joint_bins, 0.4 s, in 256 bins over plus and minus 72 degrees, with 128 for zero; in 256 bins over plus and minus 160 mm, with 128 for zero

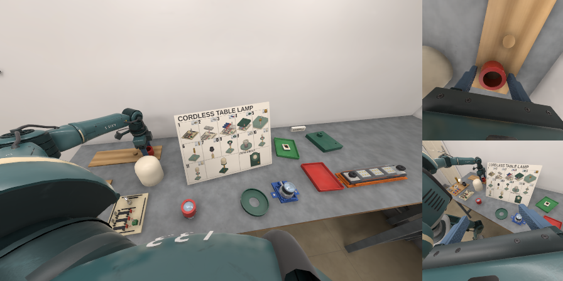R joints -24 69 60 134 -45 76 -35, 288 -244 396, 28 84 -47, 96 -29 6, 110. L joints 45 70 -58 73 -100 75 126, 432 536 31, 1 0 -100, 81 59 0, 67. Torso joints 382. Base. Head 24 42. Camera 106 34 556, 68 30 -67, 41 -91 0

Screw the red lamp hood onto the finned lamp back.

128 128 128 128 128 128 128 255 128 128 128 128 128 128 128 106 128 128 128 128 128 128
